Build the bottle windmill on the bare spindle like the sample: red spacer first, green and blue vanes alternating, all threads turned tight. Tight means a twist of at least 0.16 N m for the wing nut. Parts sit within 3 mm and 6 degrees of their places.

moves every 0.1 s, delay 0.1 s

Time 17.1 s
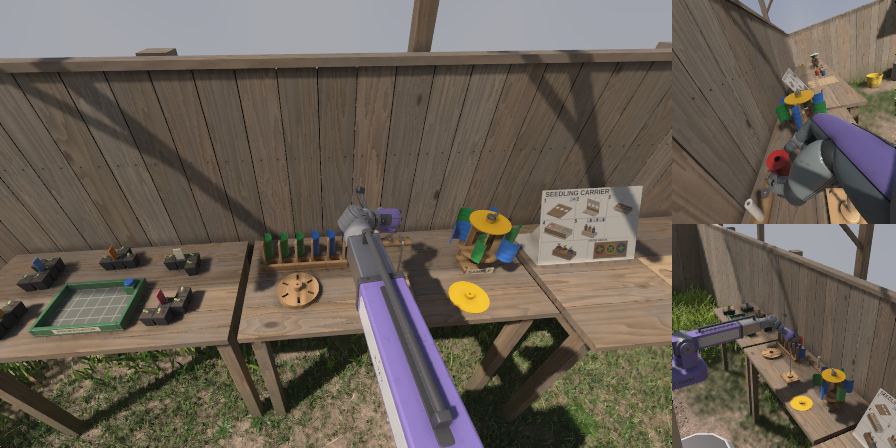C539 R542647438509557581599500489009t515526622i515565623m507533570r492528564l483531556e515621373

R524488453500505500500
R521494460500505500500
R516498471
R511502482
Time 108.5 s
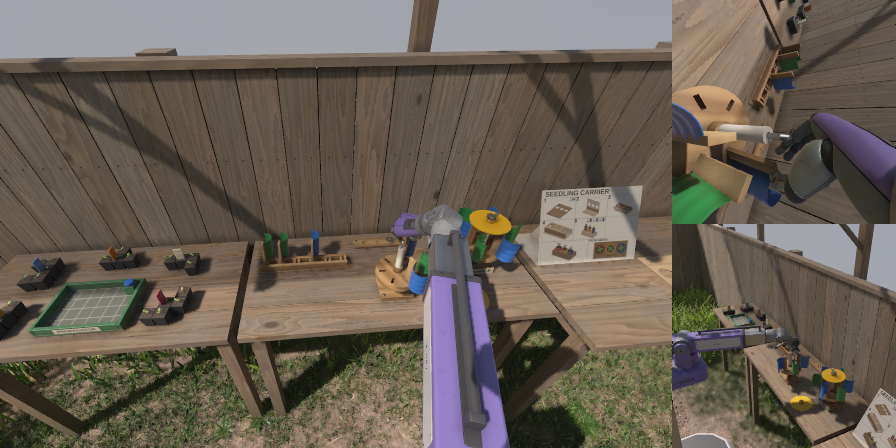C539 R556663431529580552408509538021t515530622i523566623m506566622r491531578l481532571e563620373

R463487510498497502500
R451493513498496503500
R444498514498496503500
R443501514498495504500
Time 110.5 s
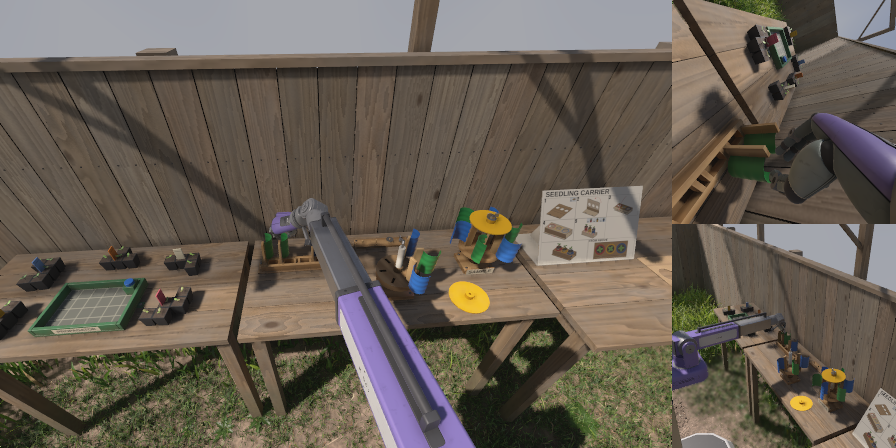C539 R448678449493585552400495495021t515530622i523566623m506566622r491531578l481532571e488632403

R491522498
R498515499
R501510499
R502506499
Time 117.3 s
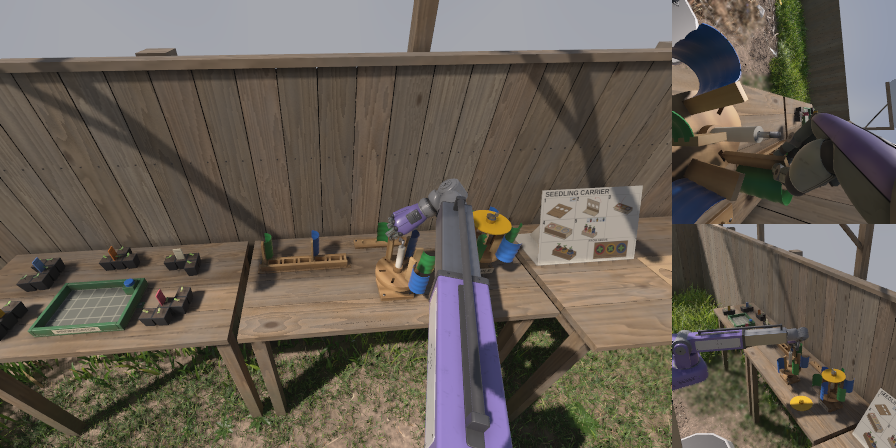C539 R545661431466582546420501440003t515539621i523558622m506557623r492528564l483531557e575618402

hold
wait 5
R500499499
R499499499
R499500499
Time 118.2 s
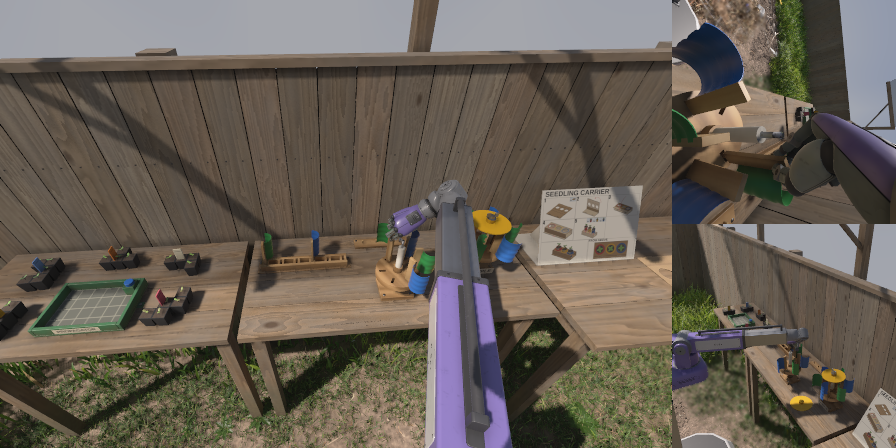C539 R545662431466582546420502440003t515539621i523558622m506556623r492528564l483531557e575619402

hold
hold
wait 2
R500501499
R501503499
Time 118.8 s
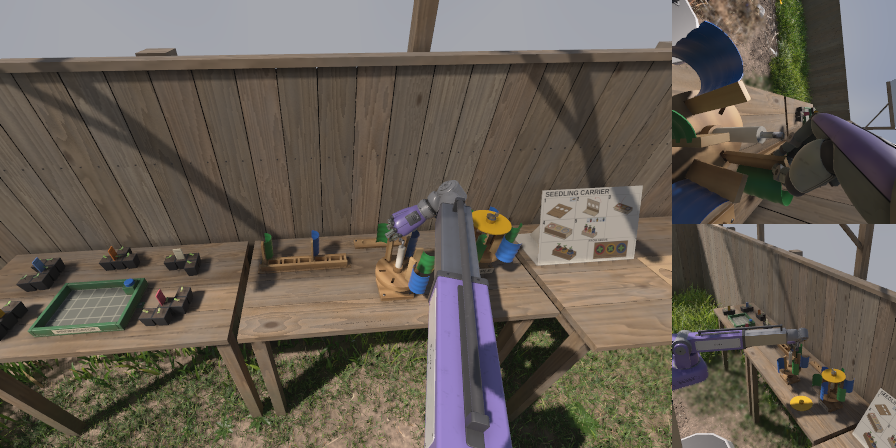C539 R544662431466582546420502440003t515539621i523558622m506556623r492528564l483531557e575619402

R501505499
R500505499
R500505499
R500504499
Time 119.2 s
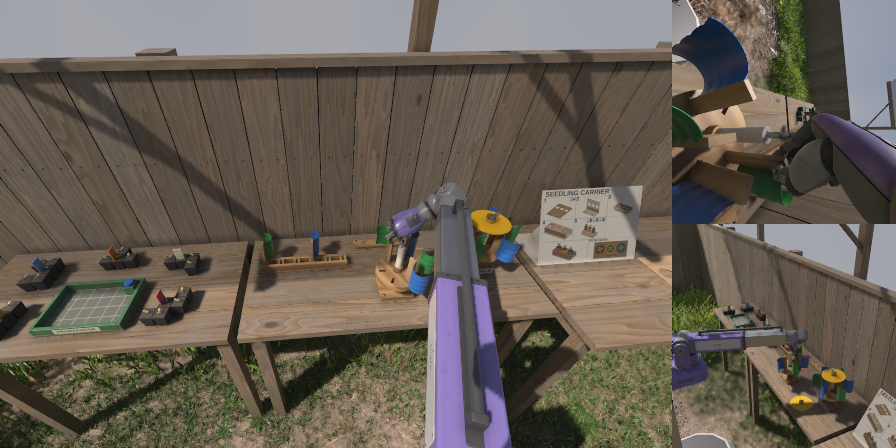C539 R544664431466582546420501440003t515539621i523558622m506556623r492528564l483531557e575621402

R501504499
R500505499
R500505499
R500505499
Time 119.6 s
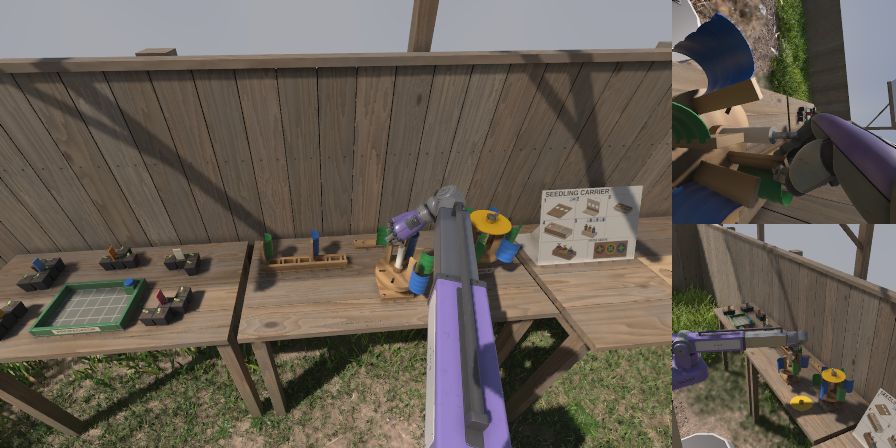C539 R544666431466582546420502440003t515539621i523558622m506556623r492528564l483531557e575622402

R500505499
R500504499
R500502499
R500499499
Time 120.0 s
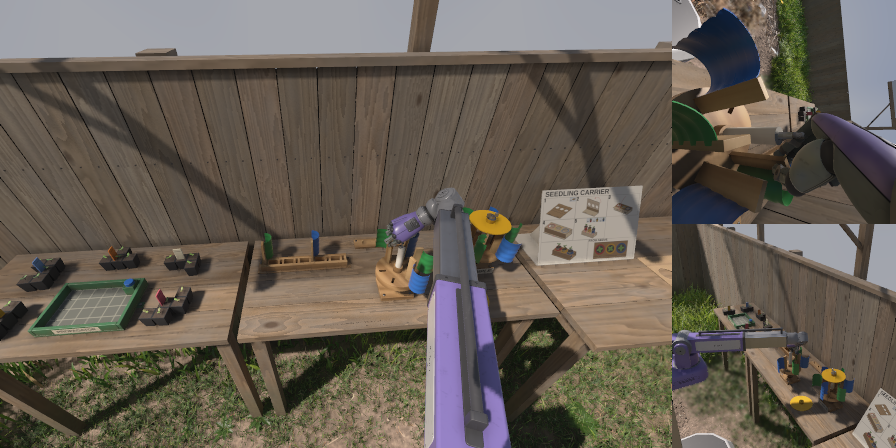C539 R544668431466582546420502440003t515539621i523558622m506556623r492528564l483531557e575624402

hold
hold
hold
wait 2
R503499500500508500500
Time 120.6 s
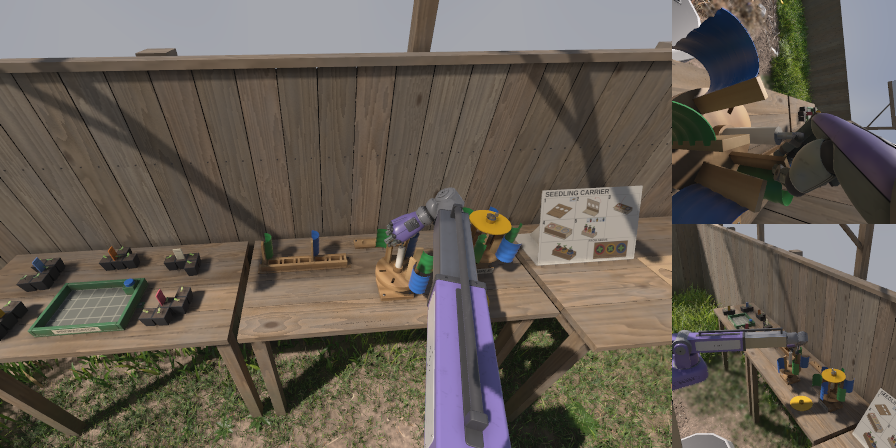C539 R544668431466582546420502440003t515539621i523558622m506556623r492528564l483531557e575624402

R506499502500516500500
R507498502500520500500
R507498501500520500500
R507499500501520500500
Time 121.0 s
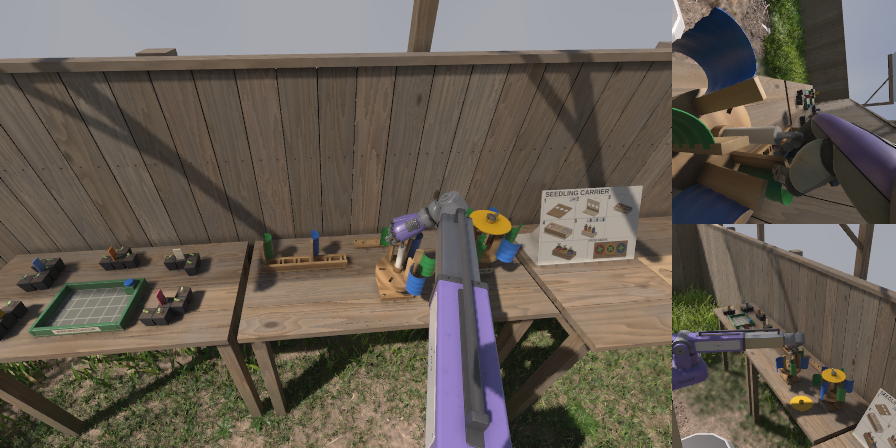C539 R547668432477582552410501457004t515539621i523558622m506556623r492528564l483531557e575624397

R507499500501521500500
R507499500501521500500
R507499500500520500500
R507499499500520500500
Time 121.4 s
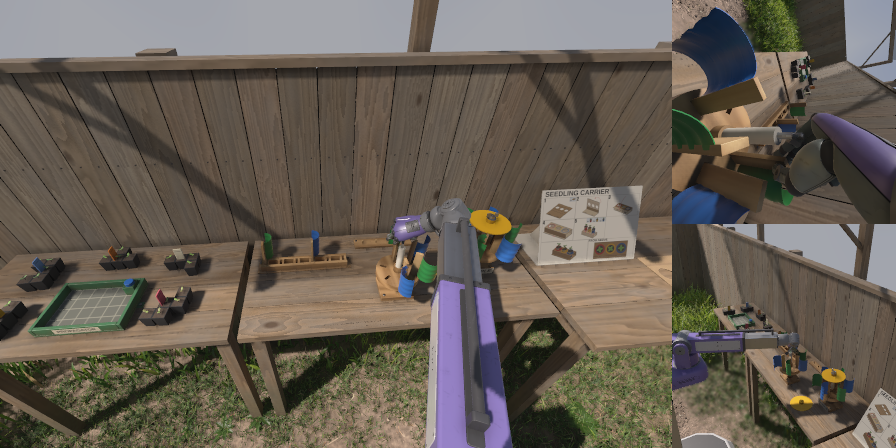C539 R550668433492582557401501485004t515539621i523558622m506556623r492528564l483531557e574624388

R507499498501520500500t499513495i499497499
R507499498501521500500
R507499498500520500500
R507498497500520500500
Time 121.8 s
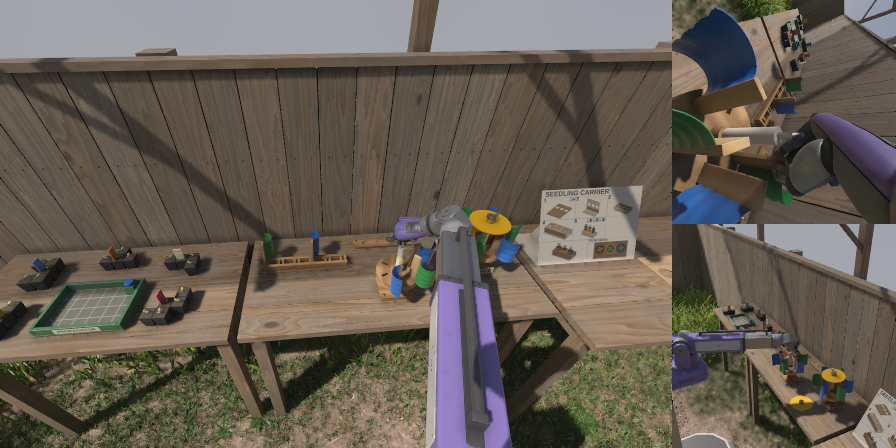C539 R554668432510582556401501517004t514539621i523558622m506556623r492528564l483531557e570624378

R506498497501519500500
R505499497501516499500
R503499497501511499500
R502499498500506500500
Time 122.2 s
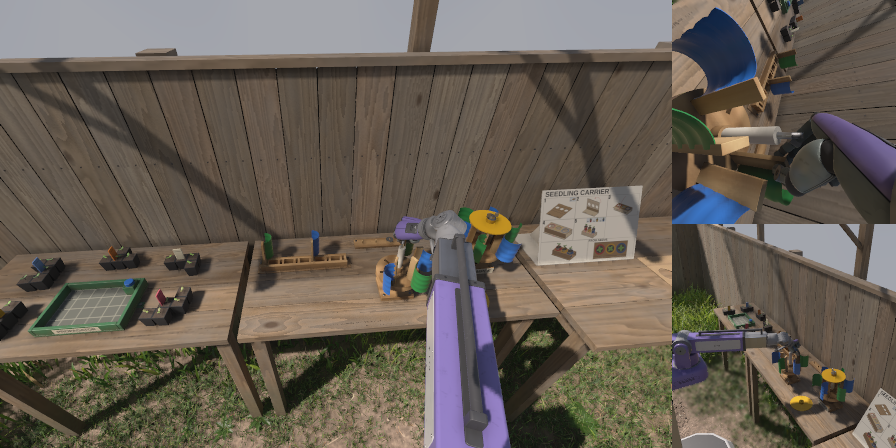C539 R556668431522582553407501536004t514539621i523558622m506556623r492528564l483531557e566624374

hold
hold
hold
hold
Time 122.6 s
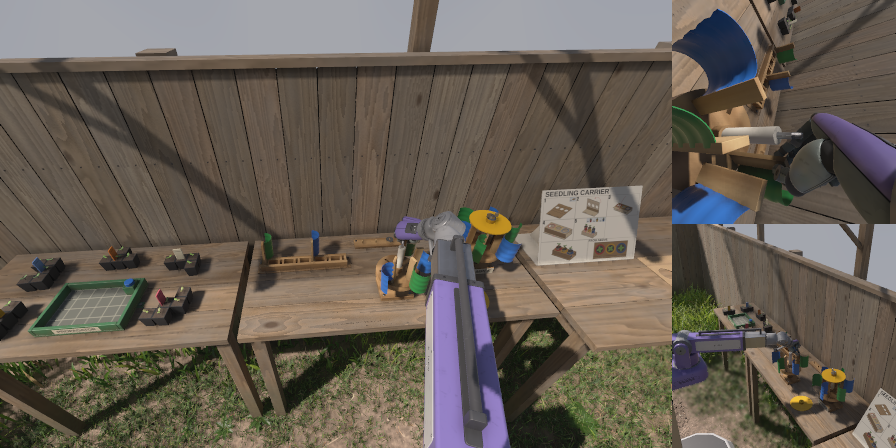C539 R557668431524582552408501540004t514539621i523558622m506556623r492528564l483531557e565624372

Rt500509497m500493497
Rt500503499i500499500m500498499r500500499
Rt500499500i500501500m500501500r500500501
Rr499500500
Rt500499500m500501500r500500499
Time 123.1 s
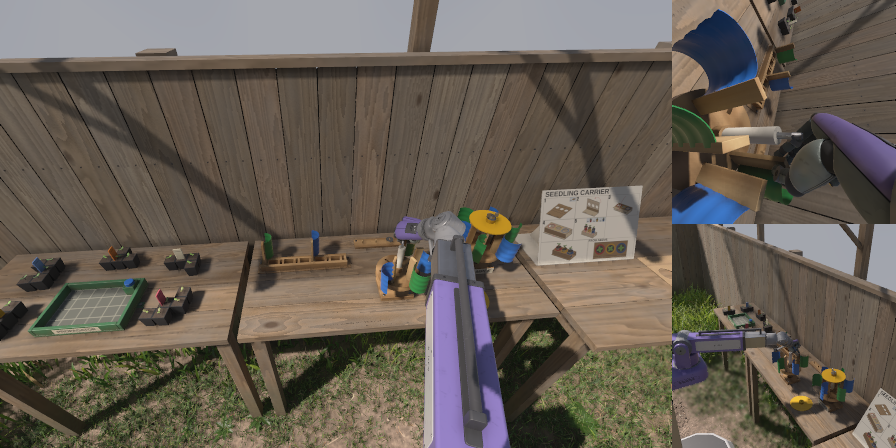C539 R557668431524582552408501540006t515537622i523559622m506558623r492528565l483531557e565624373

Ri500501501r500500499
Rt500497500i500503501m500503500
Rt500493500i500507501m500507500r500500503l500500504
Rm500507500
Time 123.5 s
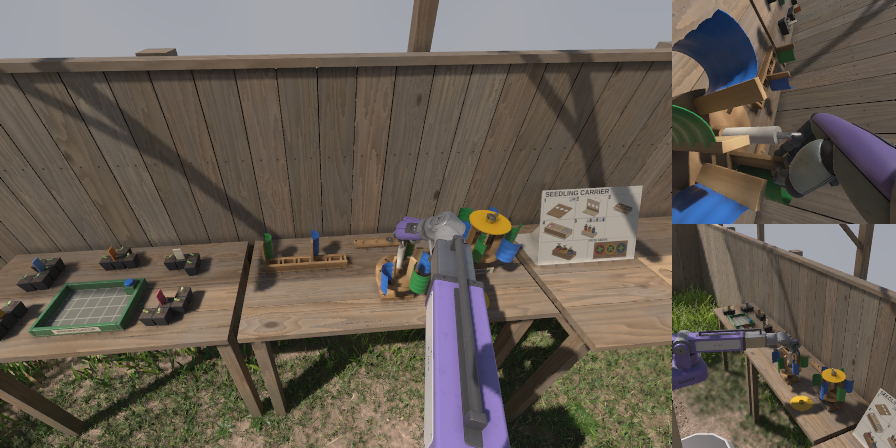C539 R557668431524582552408501540010t515535622i523561622m506560623r492528565l483531557e565624373

Ri501504500r499502509l500500509
hold
Rr500501505l500501508
Rr500501503l500501506
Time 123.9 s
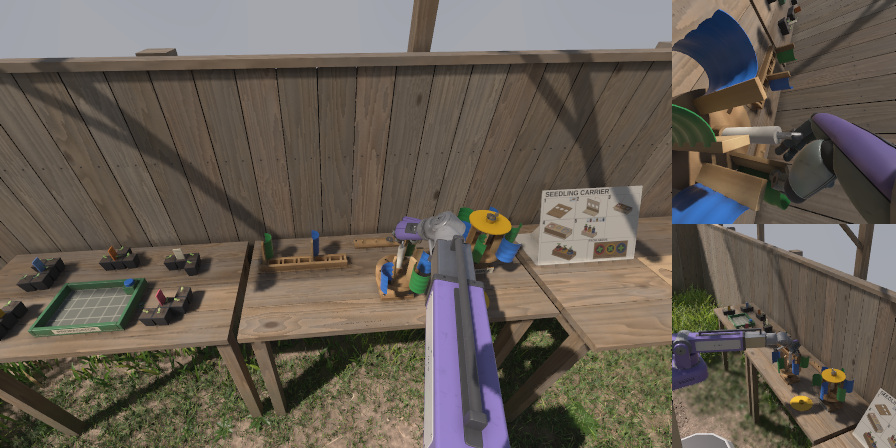C539 R557668431524582552408501539021t514530622i524566623m506566623r492530575l482531567e565624373

Rr500501503l500501505
Rl500501502
Rl500501502
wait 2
R500489499
R499479499
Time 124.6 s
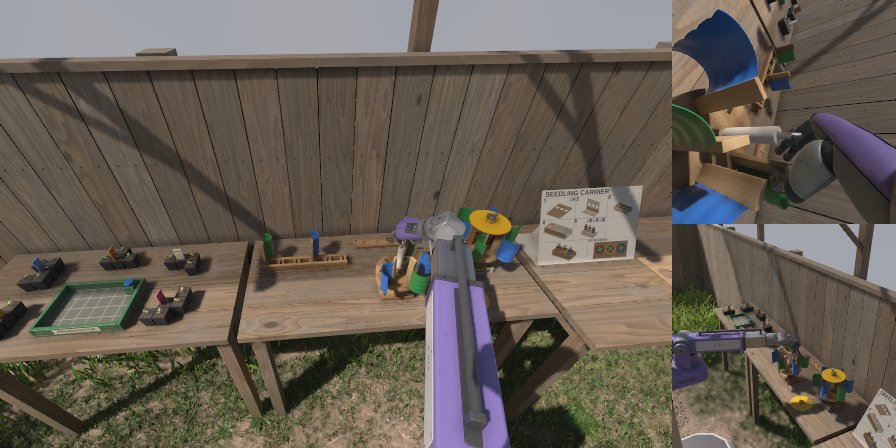C539 R557667431524582552408501539021t514530622i524566623m506566623r492531578l482532570e565623372

R493477501501498499500
R485482505502496498500
R469489509503492496500
R456493513504489496500
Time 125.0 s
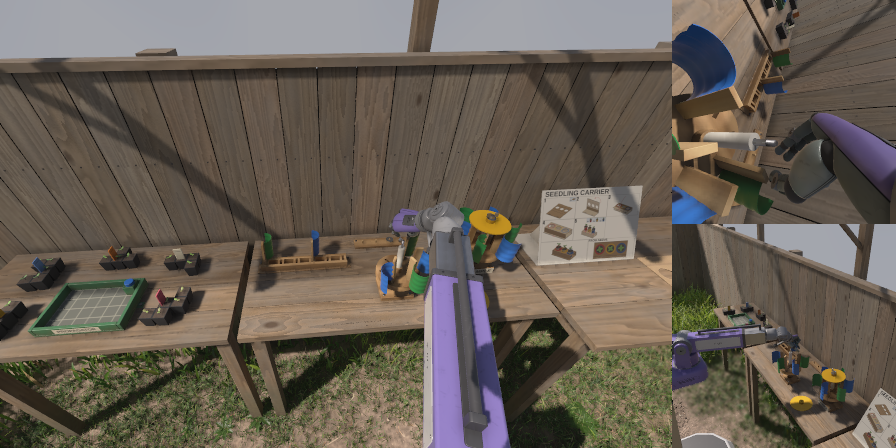C539 R552660433523581554407502536021t514529622i524566623m506566623r492531578l482532570e563618373

R447498514504488496500
R445502515503488496500
R445506514502488497500
R446508514502489498500
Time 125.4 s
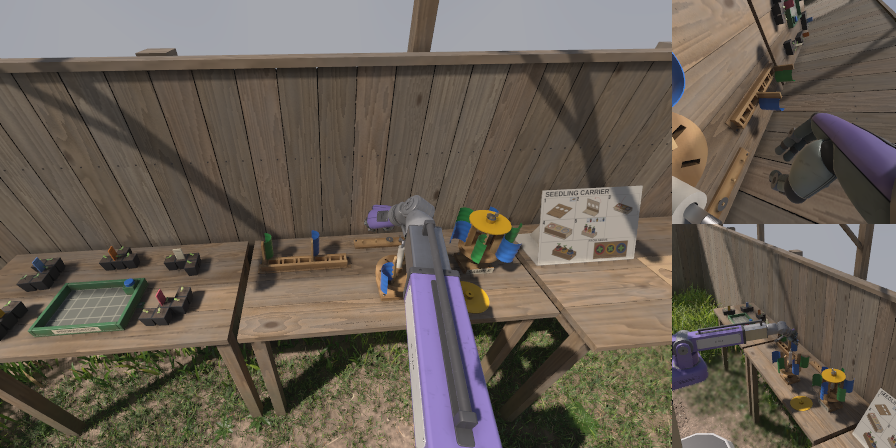C539 R531659439519577561402507521021t514529622i524566623m506566623r492531578l482532570e549617379

R446510513501489498500
R446512512500490499500
R447514511499491500500
R447516511498491502500
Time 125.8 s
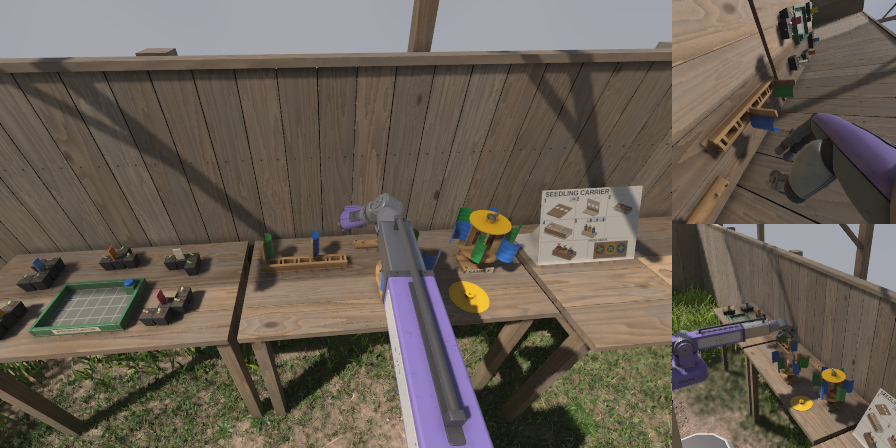C539 R509664445512576564401510507021t514529622i524566623m506566623r492531578l482532570e533620387

R448518511497492503500
R449521510496493504500
R451524509495494506500
R455526508494496507500
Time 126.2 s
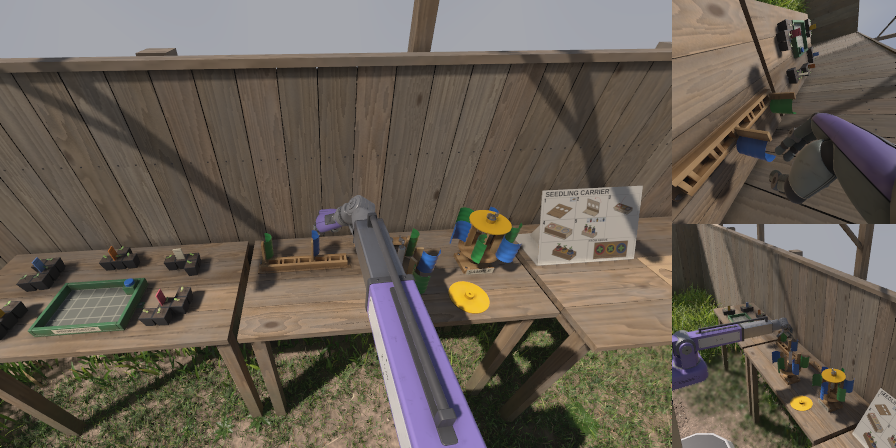C539 R487672449503579561400506496021t514529622i524566623m506566623r492531578l482532570e519627397

R467527506494497507500
R479526503495498506500
R492521501
R498515500499500502500
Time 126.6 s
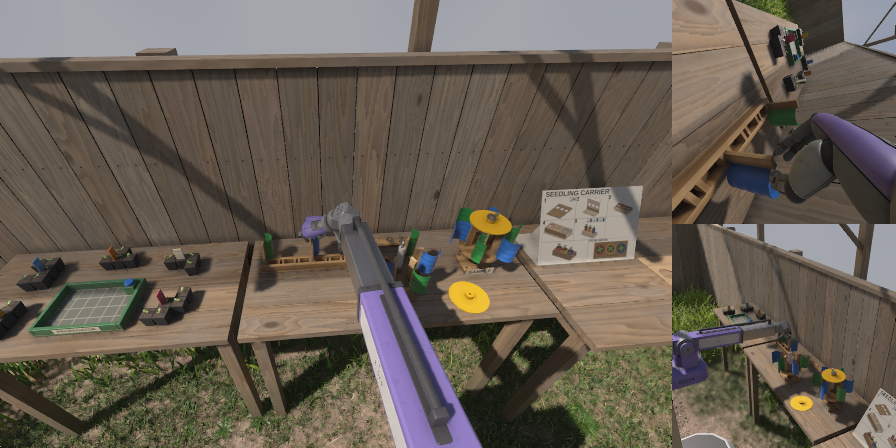C539 R474685451493584554400497492021t514529622i524566623m506566623r492531578l482532570e510639405

R501510499500500501500
R502506499
R502503499
hold
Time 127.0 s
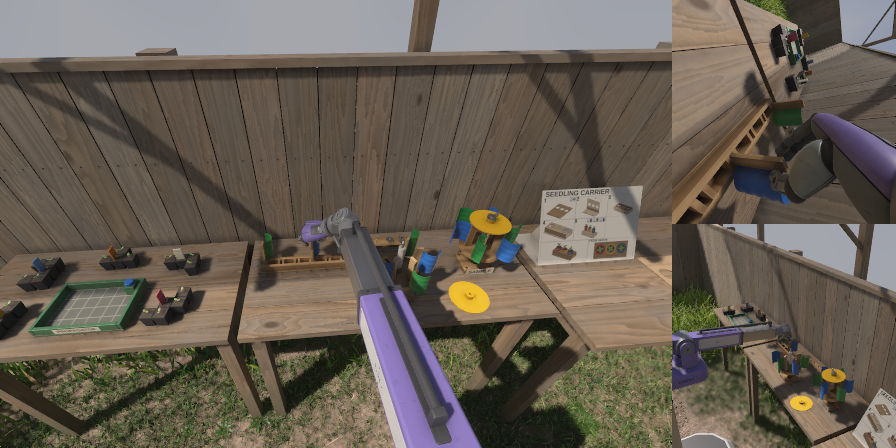C539 R474688451493584554400497492021t514529622i524566623m506566623r492531578l482532570e510642405

R501499499
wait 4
R501498499
hold
hold
hold
Rt501503500i500498500m500496500
Rt501505500i500497500m500494500
Ri500497500
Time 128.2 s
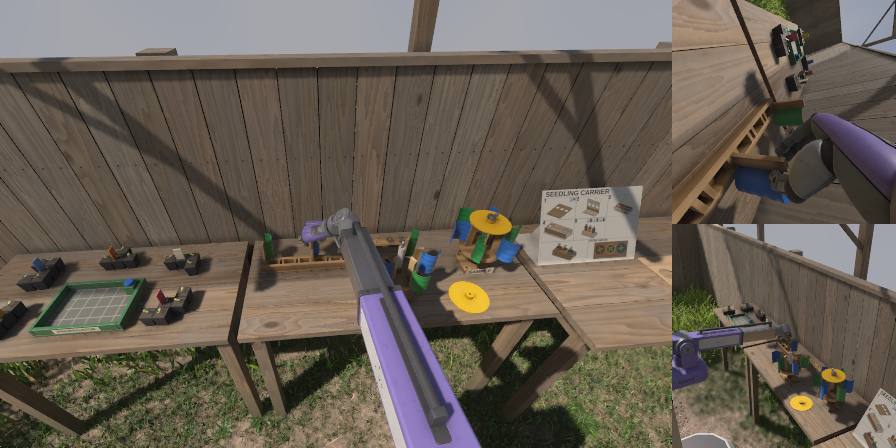C539 R474688451493584554400497492019t515531622i524565623m506564623r492531578l482532570e510642405

Rt500504500i500497500m500494500
Rt500504500i500497500m500494500
Ri500497500m500494500
Rt500504500i500496499m500494499
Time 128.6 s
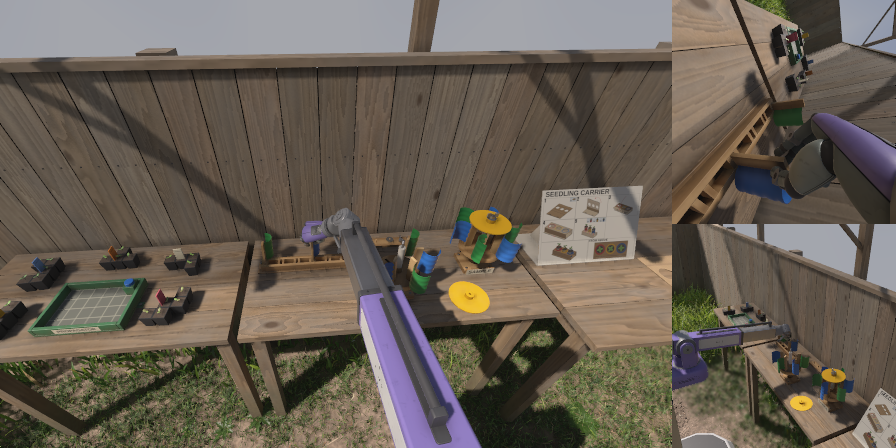C539 R474688451493584554400497492010t515535622i524562623m506558623r492531578l482532570e510642405

Rt500499500i500495499m500500499
Rm500500499
Ri500501500
Rt500503499i500501500m500498499
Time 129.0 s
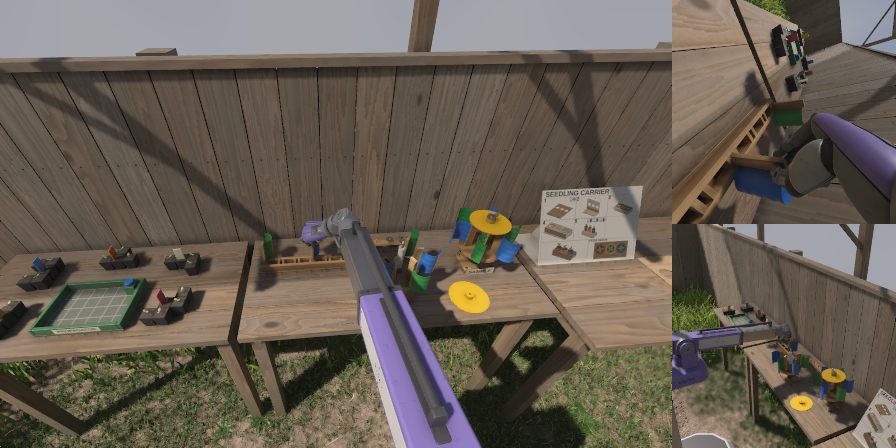C539 R474688451493584554400497492007t515535622i524557622m506557623r492531578l482532570e510642405

Rt501508497i499497499m500495498r500500498l501500499
Rt501514495i499494498m499492497r500499496l501499496
Rt501515494i499493498m499491496l502499496
Rr500499496l502499496
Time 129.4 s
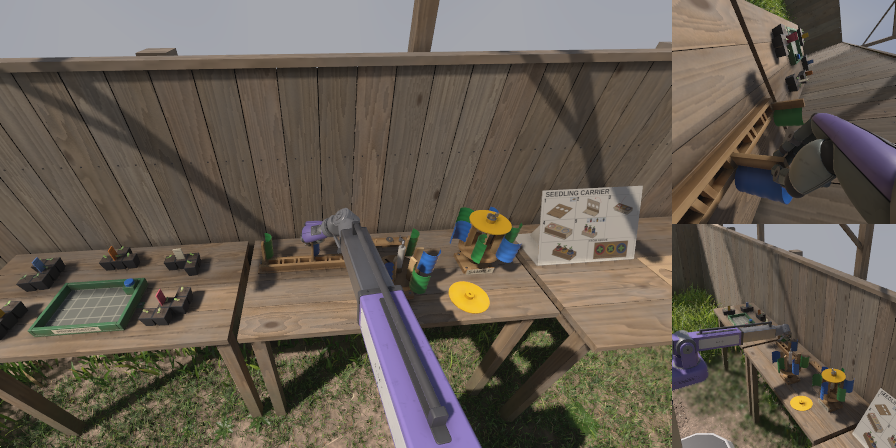C539 R474688451493584554400497492004t515537621i524556621m506556623r492531576l482532568e510642405

Rm500491496r500499496l502500496
Rr500499496l501499496
Rr500499496l501499496
Rr500499496l500499496
R501497499
R501488499r500499496
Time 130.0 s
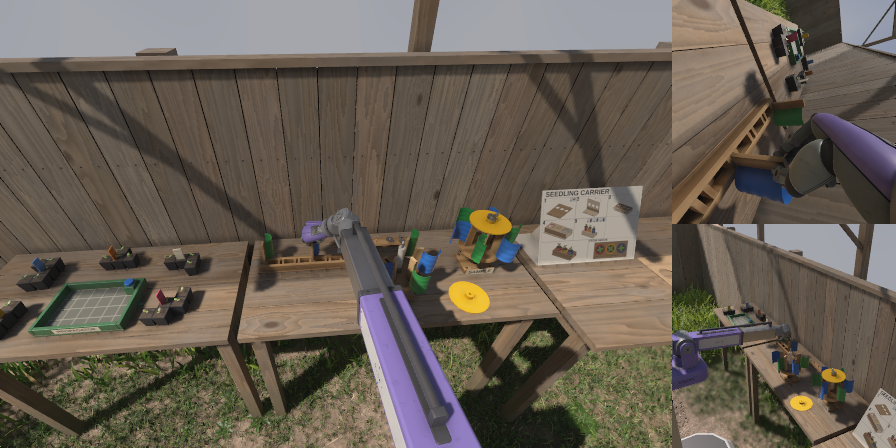C539 R474688451493584554400497492004t515538621i524556621m507556623r492529570l484530560e510642405

R502478499r500499496l501501498
R505474498500499500500
R509476498500498500500r500500496l500501499
R521476496501495500500
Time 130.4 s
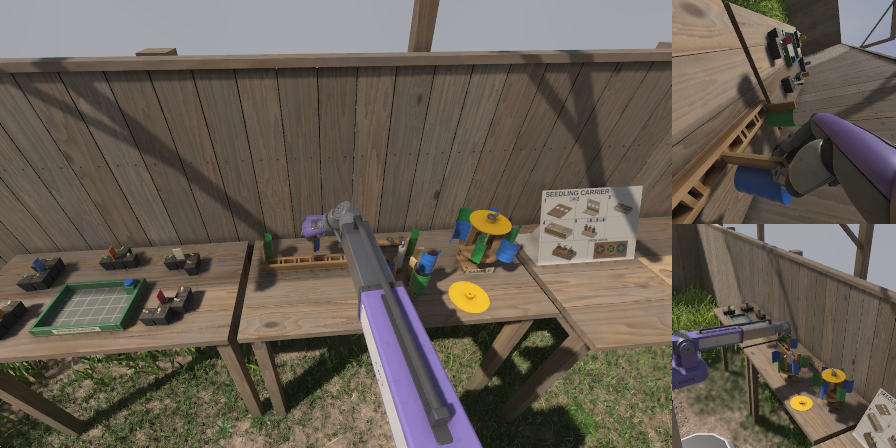C539 R475681451492584554400497491003t515538621i524556621m507556623r492528567l484531557e511636405

R534473494501491500500
R544472491501489500500
R548472489501488499500
R551475488501488499500
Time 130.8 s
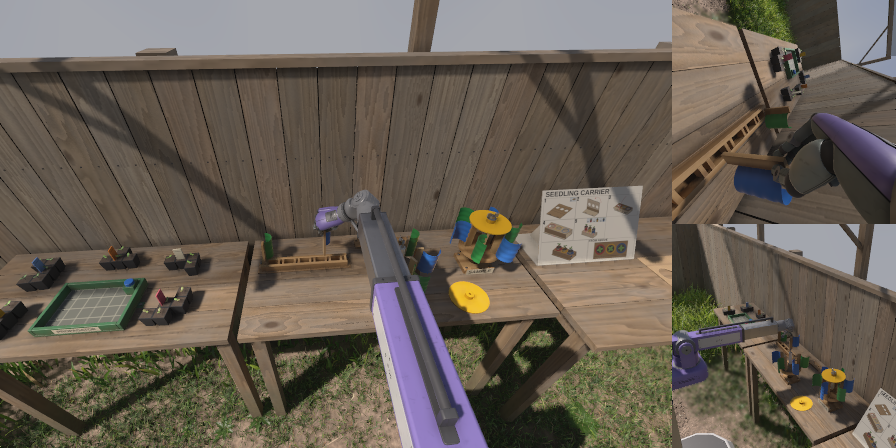C539 R489670449486583554402497479003t515538621i524556621m507556623r492528565l483531557e522628405

R552477487501488499500
R553480486500489499500
R554483485500489499500
R554486484500488500500
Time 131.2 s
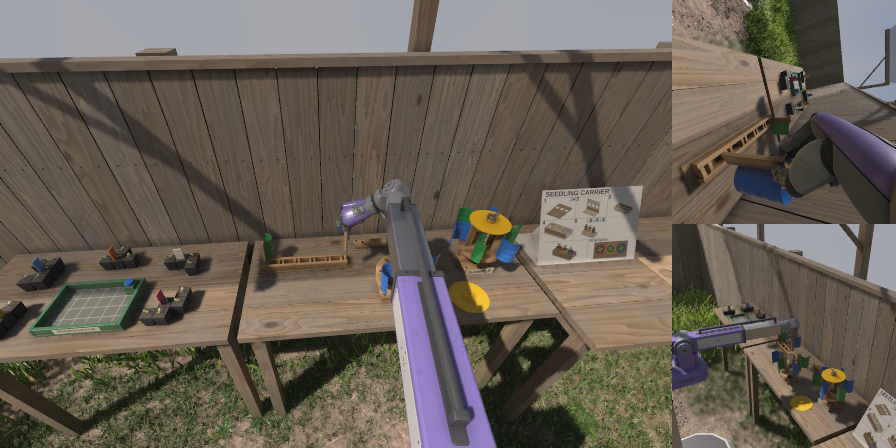C539 R509662443478582552407499464003t515538621i524556621m507556623r492528565l483531557e541620405

R554490482501488500500
R554494481501489499500
R553497481500489499500
R545500483500490499500
